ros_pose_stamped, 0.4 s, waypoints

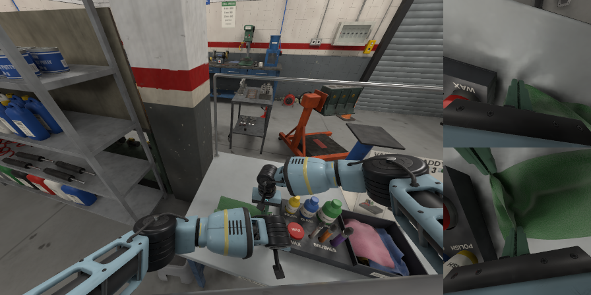R 429 -214 824, -13 -7 -99, 31 94 -11, 3. L 305 -194 824, 20 -17 -97, 30 95 -10, 2. Base. Camera 96 -4 1455, 79 -4 -62, -5 -100 0
right_pose: {position: {x: 0.4287, y: -0.2136, z: 0.8235}, orientation: {x: -0.160, y: -0.984, z: 0.045, w: 0.060}}
right_gripper: {position: 0.0026}
left_pose: {position: {x: 0.3052, y: -0.1937, z: 0.8243}, orientation: {x: 0.148, y: 0.980, z: -0.068, w: 0.112}}
left_gripper: {position: 0.0021}
base: {forward: 0.0000, left: 0.0000, turn_left: 0.000}

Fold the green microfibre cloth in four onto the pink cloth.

right_pose: {position: {x: 0.4286, y: -0.2139, z: 0.8235}, orientation: {x: -0.160, y: -0.984, z: 0.046, w: 0.061}}
right_gripper: {position: 0.0033}
left_pose: {position: {x: 0.3051, y: -0.1938, z: 0.8241}, orientation: {x: 0.148, y: 0.981, z: -0.067, w: 0.111}}
left_gripper: {position: 0.0241}
base: {forward: -0.0001, left: -0.0001, turn_left: 0.000}
